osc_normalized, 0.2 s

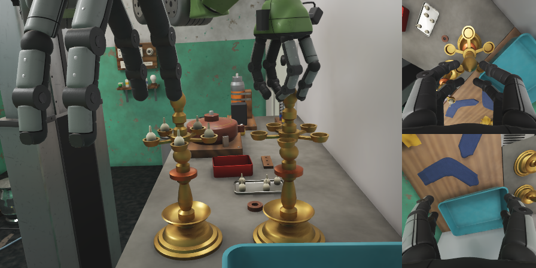R 385 -513 342, 0 0 -100, 0 100 0, 126, tips 18 -74 147, 18 74 147, -18 74 147, -18 -74 147. L 477 -143 287, 0 0 -100, 76 -65 -1, 35, tips 19 26 146, 18 -25 145, -18 -16 143, -18 16 143. Base. Camera 540 -766 391, -31 91 -27, 95 31 -6

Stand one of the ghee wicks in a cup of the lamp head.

[0.000, 0.000, 0.000, 0.000, 0.000, 0.000, -1.00, 0.000, 0.000, 0.000, 0.000, 0.000, 0.000, 0.000, 0.000, 0.000, 0.000, 0.000, 0.000, 0.000, 0.000, 0.000, 0.000, 0.000, 0.000, 0.37, 0.000, 0.000, 0.000, 0.000, 0.000, 0.000, 0.000, -0.014, 0.004, 0.000, 0.018, 0.006, 0.000, 0.000, 0.000]
